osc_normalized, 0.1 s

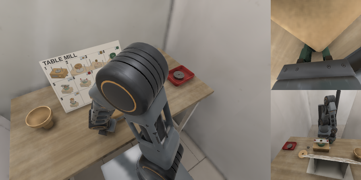R 328 96 22, 20 -17 -97, -66 -76 0, 31. Base. Camera 7 127 662, 56 -33 -76, -51 -86 0

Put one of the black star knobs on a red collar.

[0.001, 0.000, 0.056, 0.000, 0.000, 0.000, 1.00, 0.000, 0.000, 0.000]
